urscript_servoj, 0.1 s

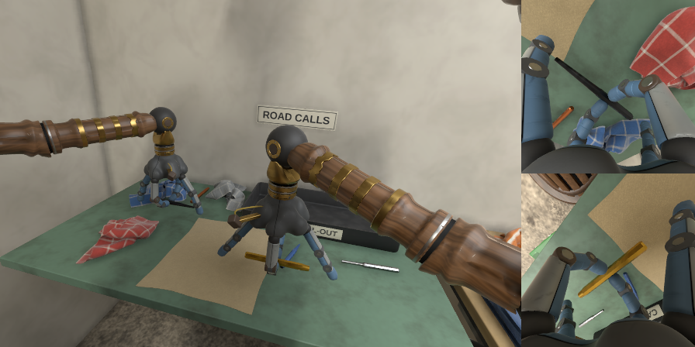R joints 69 37 -113 124 35 -104 58, 441 -125 73, -1 0 -100, 100 3 -1, 11, tips 0 -15 162, 130 0 171, 0 15 162, -130 0 171. L joints 59 44 -89 94 44 -94 30, 642 287 50, 0 0 -100, -100 4 0, 9, tips 0 14 163, 117 0 177, 0 -15 162, -116 0 177. Torso joints 479. Base. Camera -42 -196 485, 90 22 -36, 26 -96 6
servoj([1.1957, 0.6474, -1.9768, 2.1571, 0.6107, -1.8149, 1.0088]) # right
rq_move(241) # right
set_thumb([0.000, -0.015, 0.162]) # right
set_index([0.130, 0.000, 0.171]) # right
set_middle([0.000, 0.015, 0.162]) # right
set_ring([-0.130, 0.000, 0.171]) # right
servoj([1.0343, 0.7630, -1.5448, 1.6488, 0.7620, -1.6421, 0.5286]) # left
rq_move(243) # left
set_thumb([0.000, 0.014, 0.163]) # left
set_index([0.117, 0.000, 0.177]) # left
set_middle([0.000, -0.015, 0.162]) # left
set_ring([-0.116, 0.000, 0.177]) # left
set_torso([0.479])
set_base([0.000, 0.000, 0.0000])

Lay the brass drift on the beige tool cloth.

servoj([1.0824, 0.6408, -1.9373, 2.1289, 0.6102, -1.8093, 1.0834]) # right
rq_move(255) # right
set_thumb([0.000, -0.012, 0.160]) # right
set_index([0.129, 0.000, 0.171]) # right
set_middle([0.000, 0.010, 0.159]) # right
set_ring([-0.129, 0.000, 0.171]) # right
rq_move(255) # left
set_thumb([0.000, 0.010, 0.160]) # left
set_middle([0.000, -0.010, 0.159]) # left
set_base([0.000, 0.000, 0.0004])
